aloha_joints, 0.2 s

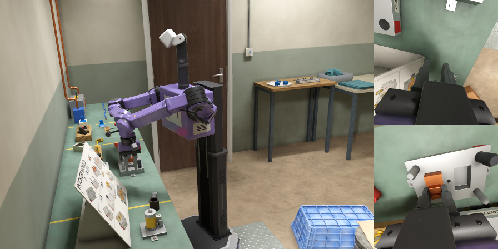R joints 80 23 95 106 -60 -115 -45, 423 -2 62, 0 0 -100, 24 97 0, 26. L joints 135 46 39 110 -44 -79 -36, 489 239 104, 0 0 -100, -97 24 0, 28. Torso joints 733. Base. Camera 933 1604 755, -46 -83 -31, -87 49 -4
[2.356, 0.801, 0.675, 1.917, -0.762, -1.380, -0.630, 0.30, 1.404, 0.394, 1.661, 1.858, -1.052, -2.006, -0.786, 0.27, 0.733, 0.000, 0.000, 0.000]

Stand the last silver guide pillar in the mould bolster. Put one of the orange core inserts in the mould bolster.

[2.357, 0.802, 0.675, 1.918, -0.762, -1.380, -0.629, 0.30, 1.391, 0.394, 1.667, 1.858, -1.061, -2.012, -0.785, 0.16, 0.733, 0.000, 0.000, 0.000]
